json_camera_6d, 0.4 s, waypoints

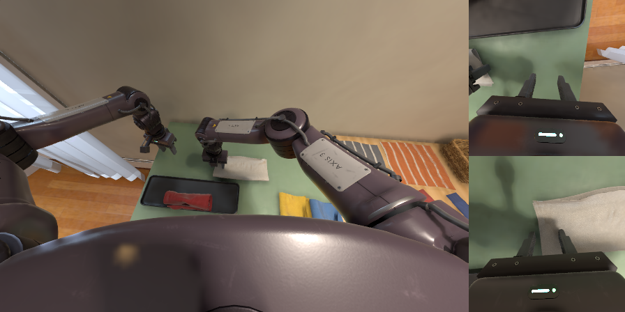R -85 48 790, 1 50 87, 99 10 -7, 47. L -301 -26 720, 0 49 87, -96 -24 13, 44. Base. Head 0 60. Camera 1508, 0 -49 -87
{"right": {"position": [-0.085, 0.048, 0.790], "rotation": [0.122, -0.859, 0.497, 0.992, 0.101, -0.070], "gripper": 0.047}, "left": {"position": [-0.301, -0.026, 0.720], "rotation": [-0.274, 0.837, -0.473, -0.962, -0.241, 0.132], "gripper": 0.044}, "base": [0.000, 0.000, 0.000], "head": [0.001, 1.051]}

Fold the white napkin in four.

{"right": {"position": [-0.082, 0.051, 0.795], "rotation": [0.121, -0.862, 0.492, 0.993, 0.103, -0.065], "gripper": 0.038}, "left": {"position": [-0.301, -0.025, 0.719], "rotation": [-0.274, 0.837, -0.473, -0.962, -0.241, 0.132], "gripper": 0.044}, "base": [0.000, 0.000, 0.000], "head": [0.001, 1.049]}
